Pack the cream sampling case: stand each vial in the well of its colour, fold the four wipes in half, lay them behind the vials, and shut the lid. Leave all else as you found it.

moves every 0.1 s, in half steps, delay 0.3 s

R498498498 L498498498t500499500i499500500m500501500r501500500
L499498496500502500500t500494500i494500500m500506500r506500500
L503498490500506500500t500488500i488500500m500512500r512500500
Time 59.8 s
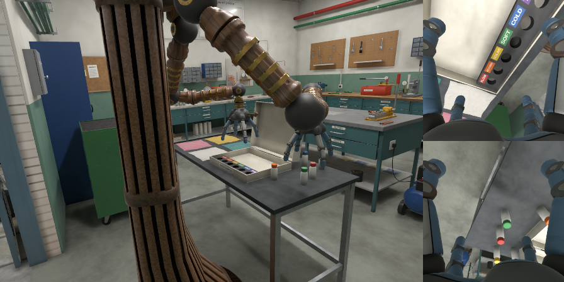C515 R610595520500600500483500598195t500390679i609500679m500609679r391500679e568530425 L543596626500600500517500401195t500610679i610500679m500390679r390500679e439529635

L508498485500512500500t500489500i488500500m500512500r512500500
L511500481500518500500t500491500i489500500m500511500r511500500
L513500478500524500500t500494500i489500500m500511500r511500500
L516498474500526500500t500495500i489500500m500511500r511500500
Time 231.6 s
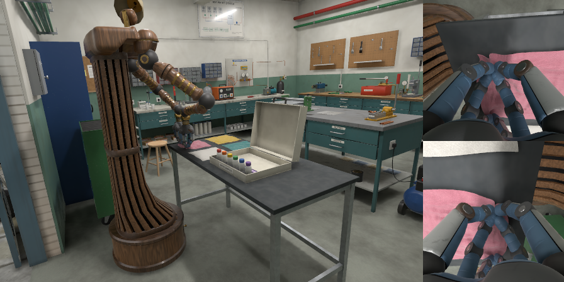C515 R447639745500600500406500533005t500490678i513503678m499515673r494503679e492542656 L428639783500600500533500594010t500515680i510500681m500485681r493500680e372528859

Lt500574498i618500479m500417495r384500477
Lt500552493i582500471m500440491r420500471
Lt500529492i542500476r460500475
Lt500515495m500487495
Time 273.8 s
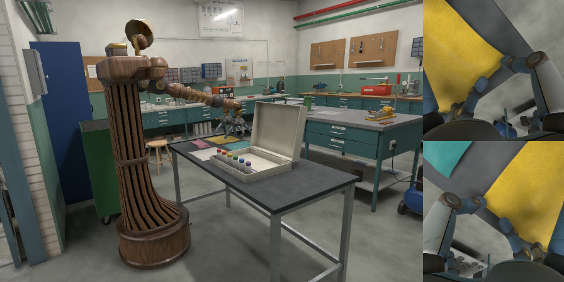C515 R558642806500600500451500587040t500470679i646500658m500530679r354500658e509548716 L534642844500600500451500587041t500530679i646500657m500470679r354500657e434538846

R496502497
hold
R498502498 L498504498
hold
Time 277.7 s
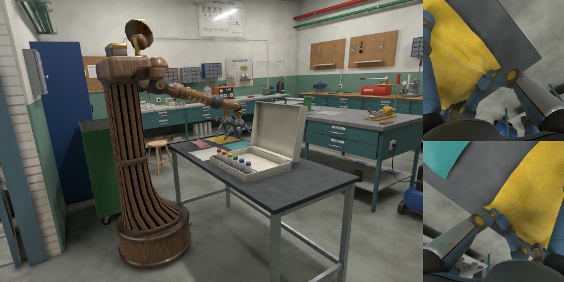C515 R558643806500600500451500587000t500502678i646500658m501519678r355500658e508550716 L535644843501600499451501587000t500495673i622500674m499479677r381500676e434540845

R497502495m499495500 L498496500
R497500495t500504498i499500501m499493496r501500501 L496494497
R497496495t500513493i496500504m500482489r505500504 L497490495
R495492495t500521488i492500507m500472481r507500506 L497486495
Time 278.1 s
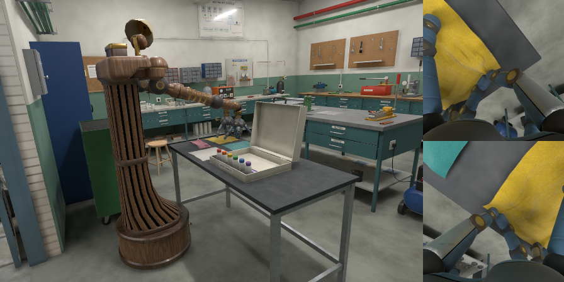C515 R558643807500600500451499587000t500499679i646500657m501516679r354500658e508549716 L535643843501600499451501587000t500495673i616500677m499479677r384500677e434540845

R494486497t500521487i491500507m500472481r508500506 L499484496502500500500
R494484499i492500507r508500506 L497484493
R496488497i492500506r508500506 L497488493
R496492497t500519488i492500506r508500505 L496492497
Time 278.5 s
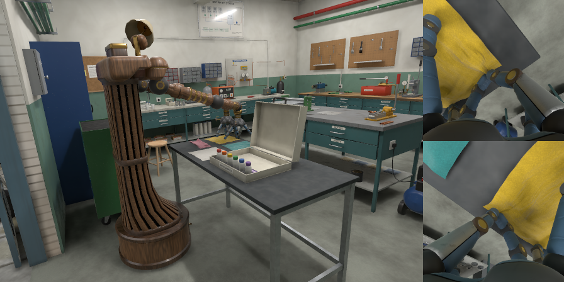C515 R557642806500600500451500587000t500501679i641500662m500515678r359500662e509549715 L535642843500600500451500587000t500495673i616500677m499480677r384500677e434539846

Ri492500505r508500505 L498496498
Rr508500505
Rt500517488i498500501r508500505
Rt500514486i495500503r509500505
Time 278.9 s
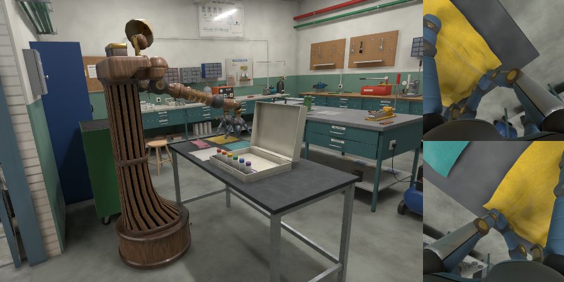C515 R557640806500600500451500587000t500502678i632500669m501515678r369500669e509549715 L534640843500600500451500587000t500495673i616500677m499481677r384500677e434538847

Rt500509489i493500504m499477485
R496498497500498500500t500498494i500500499m499489491r496500498
Rt500478501i513500491m500512499r483500490
R496498499500496500500t500467502i520500486m500526503r477500484
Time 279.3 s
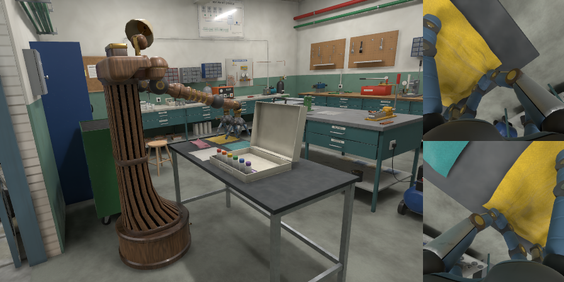C515 R557640806500600500451500587000t500500678i626500673m501513678r378500674e509549715 L534640843500600500451500587000t500495673i616500677m499481677r384500677e434538846

R494498499500494500500m500527505r481500486
R494498499500494500500t500482501i512500491m500518504
R494500499500494500500r495500495
R494500501500492500500
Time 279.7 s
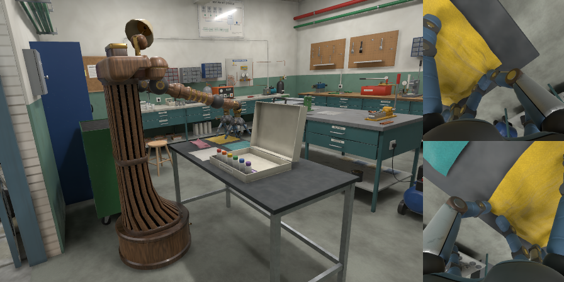C515 R556640807500600500449500586032t500474678i637500665m500525677r362500664e509549715 L534640843500600500451500587000t500495673i616500677m499481677r384500677e434538846

R494498501500492500500m499500500r499500499
R494498501502492500500
R494498501502492500500t500501500m500499500
R494498499500494500500
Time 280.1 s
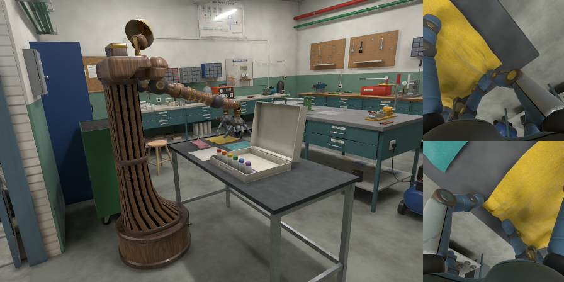C515 R556640807500600500444500583054t500463679i646500658m500537679r355500658e509549716 L534640843500600500451500587000t500495673i616500677m499481677r384500677e434538846

R494498499500494498500
R494498501500492498500
R494500501500492500500
R494500499500494500500
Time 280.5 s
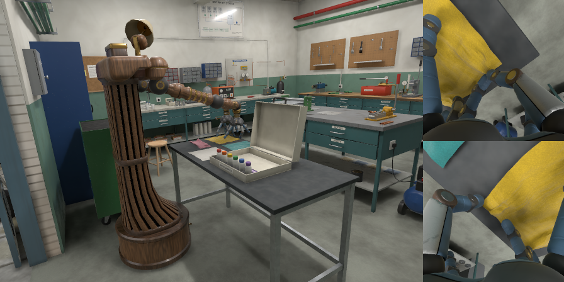C515 R555640808500600500440500580053t500464678i646500658m500536679r354500657e509549716 L534640843500600500451500587000t500495673i616500677m499481677r384500677e434538846

R494498499500494500500
R496498499500496500500
R496498499500498500500
hold
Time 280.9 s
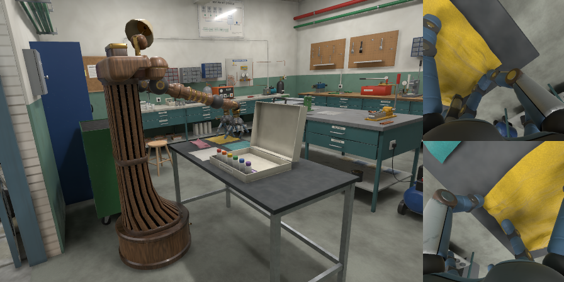C515 R554641809500600500436500576053t500464678i646500658m500536679r354500657e508549716 L534640843500600500451500587000t500495673i616500677m499481677r384500677e434538846

hold
hold
R499502496
R499508496
R496510497
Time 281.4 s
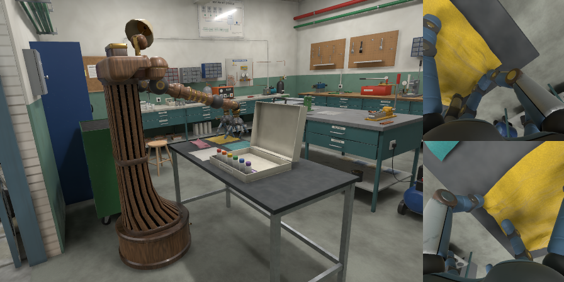C515 R554641809500600500434500575053t500464678i646500658m500536679r354500657e508549716 L534640843500600500451500587000t500495673i616500677m499481677r384500677e434538846

R496508497
R498504498
hold
R499502496
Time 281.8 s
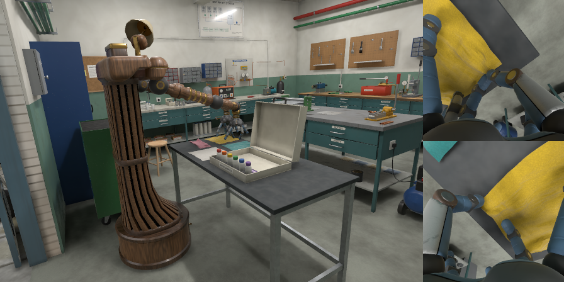C515 R554643809500600500434500575052t500464678i646500658m500536679r354500657e508550717 L534640843500600500451500587000t500495673i616500677m499481677r384500677e434538846

hold
R499504496
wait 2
Rt500500501
hold
Rm499500501
